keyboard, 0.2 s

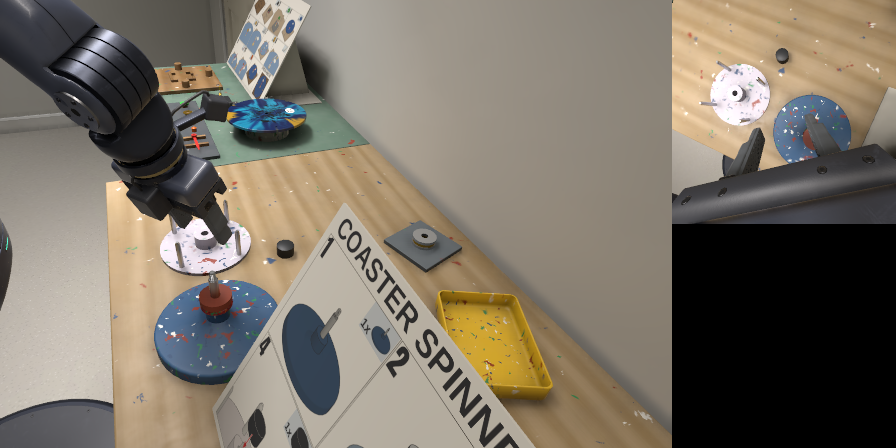R -152 349 452, 19 93 33, 88 -1 -47, 55. Base. Camera 496, 4 60 80, 100 -6 0

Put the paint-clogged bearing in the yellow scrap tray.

> d10 r4 s34 i5 e3 l2
